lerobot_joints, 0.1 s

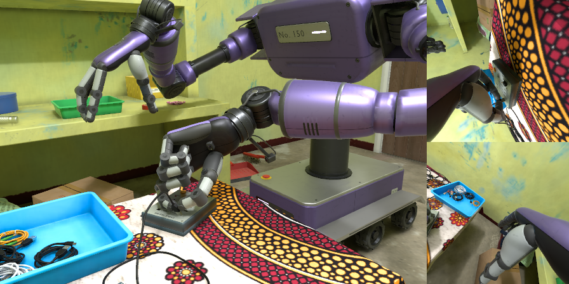R joints 86 12 -47 97 28 -105 50, 919 -72 223, 0 0 -100, 100 0 0, 168, tips 26 -18 216, 37 182 218, 7 183 219, -22 184 213, -49 181 180. L joints 81 45 -78 113 8 -64 -4, 944 309 56, 70 53 -48, -52 84 17, 0, tips 28 -64 196, 32 -98 199, 12 -79 110, -18 -75 98, -39 -73 89. Torso joints 78. Camera 1246 934 393, -53 -81 -26, -83 55 -2
{"right_j1.pos": 85.8, "right_j2.pos": 12.0, "right_j3.pos": -47.0, "right_j4.pos": 96.7, "right_j5.pos": 27.7, "right_j6.pos": -105.4, "right_j7.pos": 49.6, "right_grip.pos": 100, "right_thumb_x.pos": 26.2, "right_thumb_y.pos": -18.5, "right_thumb_z.pos": 216.2, "right_index_x.pos": 36.9, "right_index_y.pos": 182.4, "right_index_z.pos": 218.3, "right_middle_x.pos": 6.9, "right_middle_y.pos": 183.2, "right_middle_z.pos": 219.3, "right_ring_x.pos": -21.9, "right_ring_y.pos": 183.8, "right_ring_z.pos": 212.8, "right_little_x.pos": -49.1, "right_little_y.pos": 180.8, "right_little_z.pos": 180.0, "left_j1.pos": 81.0, "left_j2.pos": 45.4, "left_j3.pos": -77.6, "left_j4.pos": 113.1, "left_j5.pos": 7.8, "left_j6.pos": -63.8, "left_j7.pos": -4.2, "left_grip.pos": 0, "left_thumb_x.pos": 28.2, "left_thumb_y.pos": -64.1, "left_thumb_z.pos": 195.9, "left_index_x.pos": 31.7, "left_index_y.pos": -97.8, "left_index_z.pos": 198.5, "left_middle_x.pos": 11.5, "left_middle_y.pos": -78.9, "left_middle_z.pos": 110.3, "left_ring_x.pos": -17.7, "left_ring_y.pos": -75.0, "left_ring_z.pos": 97.9, "left_little_x.pos": -39.1, "left_little_y.pos": -73.0, "left_little_z.pos": 89.2, "t1.pos": 78.1}

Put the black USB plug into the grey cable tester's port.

{"right_j1.pos": 85.8, "right_j2.pos": 12.0, "right_j3.pos": -47.0, "right_j4.pos": 96.7, "right_j5.pos": 27.7, "right_j6.pos": -105.4, "right_j7.pos": 49.6, "right_grip.pos": 100, "right_thumb_x.pos": 26.1, "right_thumb_y.pos": -18.5, "right_thumb_z.pos": 216.2, "right_index_x.pos": 36.9, "right_index_y.pos": 182.3, "right_index_z.pos": 218.3, "right_middle_x.pos": 6.9, "right_middle_y.pos": 183.1, "right_middle_z.pos": 219.3, "right_ring_x.pos": -21.9, "right_ring_y.pos": 183.8, "right_ring_z.pos": 212.8, "right_little_x.pos": -49.1, "right_little_y.pos": 180.7, "right_little_z.pos": 180.0, "left_j1.pos": 78.0, "left_j2.pos": 45.0, "left_j3.pos": -78.4, "left_j4.pos": 113.7, "left_j5.pos": -2.5, "left_j6.pos": -64.3, "left_j7.pos": -1.7, "left_grip.pos": 0, "left_thumb_x.pos": 29.9, "left_thumb_y.pos": -73.2, "left_thumb_z.pos": 192.1, "left_index_x.pos": 32.3, "left_index_y.pos": -89.2, "left_index_z.pos": 194.2, "left_middle_x.pos": 11.5, "left_middle_y.pos": -78.9, "left_middle_z.pos": 110.2, "left_ring_x.pos": -18.2, "left_ring_y.pos": -75.2, "left_ring_z.pos": 98.0, "left_little_x.pos": -38.0, "left_little_y.pos": -72.9, "left_little_z.pos": 89.7, "t1.pos": 78.2}
